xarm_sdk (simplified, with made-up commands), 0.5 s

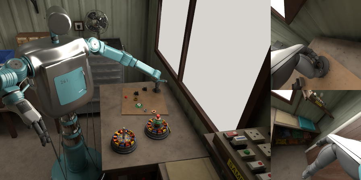R 451 -375 437, 0 0 -100, 100 0 0, 96, tips 15 -12 123, 21 106 124, 4 106 125. L 297 727 34, 0 0 -100, 49 -87 0, 35, tips 15 -23 124, 24 -73 125, 6 -73 125. Base. Camera 1038 -567 960, -51 67 -54, 79 62 2
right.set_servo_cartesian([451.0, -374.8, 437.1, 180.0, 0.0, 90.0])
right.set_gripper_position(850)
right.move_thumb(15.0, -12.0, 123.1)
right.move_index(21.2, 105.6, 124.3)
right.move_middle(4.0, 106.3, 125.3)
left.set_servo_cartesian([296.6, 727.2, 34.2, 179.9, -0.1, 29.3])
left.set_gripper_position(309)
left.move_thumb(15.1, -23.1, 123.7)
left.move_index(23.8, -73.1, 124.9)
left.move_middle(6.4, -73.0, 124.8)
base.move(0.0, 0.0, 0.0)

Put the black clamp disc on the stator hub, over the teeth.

right.set_servo_cartesian([451.0, -374.5, 437.3, 179.9, 0.0, 90.0])
left.set_servo_cartesian([307.2, 690.8, 54.0, 180.0, -0.2, 22.2])
left.set_gripper_position(166)
left.move_thumb(15.9, -29.4, 123.1)
left.move_index(23.9, -67.4, 125.1)
left.move_middle(6.4, -68.6, 124.8)
base.move(-0.1, 0.1, 0.0)
